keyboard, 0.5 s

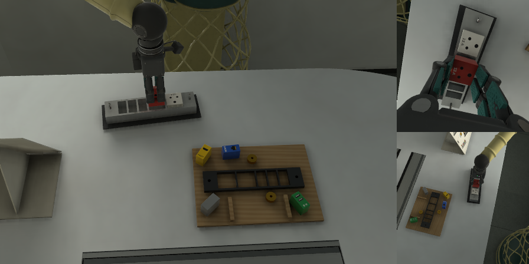R -100 878 820, 0 100 -1, 17 -1 -99, 44. Base. Camera 969, 2 79 61, 100 -2 0

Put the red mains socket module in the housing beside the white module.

> d2 f9 j1 x10
